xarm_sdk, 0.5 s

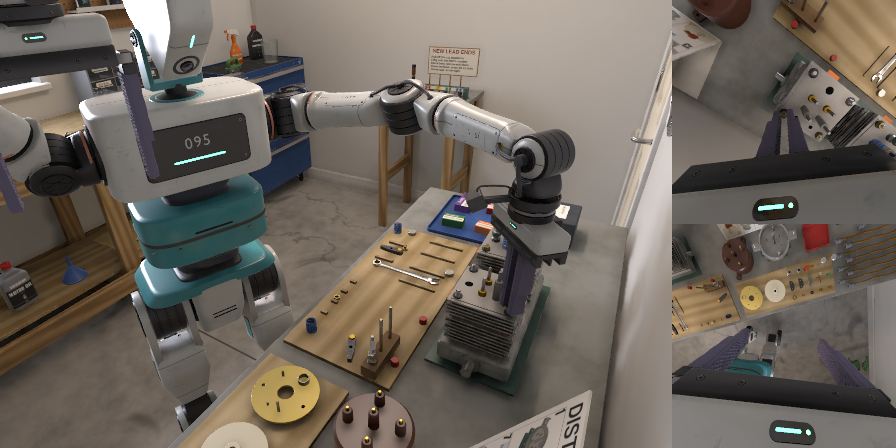R 420 -200 461, 0 0 -100, 0 -100 0, 128. L 636 325 167, 0 0 -100, -92 39 0, 12. Base. Camera 953 -205 652, -73 46 -50, 55 83 -5
right.set_servo_cartesian([419.9, -200.0, 460.7, -179.9, -0.1, -0.1])
right.set_gripper_position(850)
left.set_servo_cartesian([636.5, 324.8, 167.0, -180.0, 0.0, -113.2])
left.set_gripper_position(79)
base.move(0.0, 0.0, 0.0)

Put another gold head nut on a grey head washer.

right.set_servo_cartesian([420.1, -200.0, 460.7, -179.9, -0.1, -0.1])
left.set_servo_cartesian([637.3, 322.9, 165.9, -179.9, 0.1, -179.7])
left.set_gripper_position(0)
